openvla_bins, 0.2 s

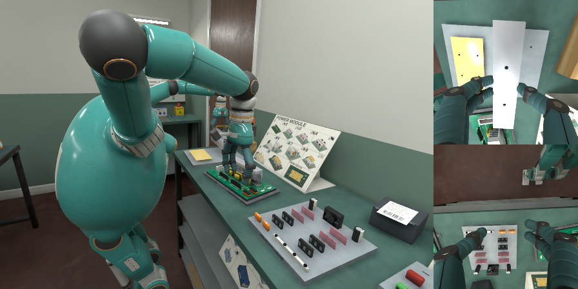R 58 80 600, -3 95 31, -42 -30 86, 64, tips 0 -41 146, 12 40 147, -12 40 147. L 18 -76 1278, -3 95 31, 93 -9 34, 36, tips 0 26 144, 12 -26 146, -12 -26 146. Base. Camera 482, 2 -95 -31

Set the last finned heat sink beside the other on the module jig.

128 128 128 128 128 128 129 128 128 128 128 128 128 128 128 128 132 116 105 128 125 128 42 128 128 128 128 128 128 128 128 128 128 128 128
